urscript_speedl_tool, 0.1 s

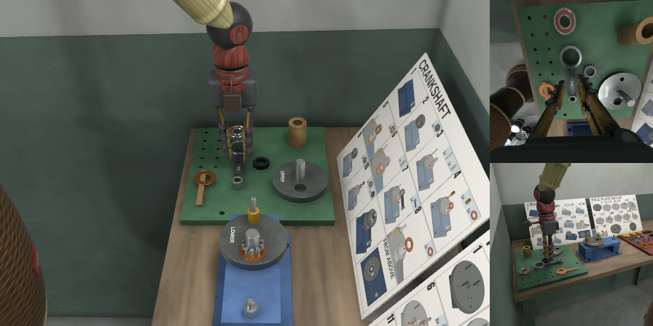R -43 666 842, 0 100 1, 100 0 -4, 27. Camera 743, -3 64 77, 100 4 0

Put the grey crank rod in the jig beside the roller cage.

speedl(in_tool([-0.002, -0.001, 0.053, 0.00, 0.00, 0.00]), a=5)
rq_move(203)
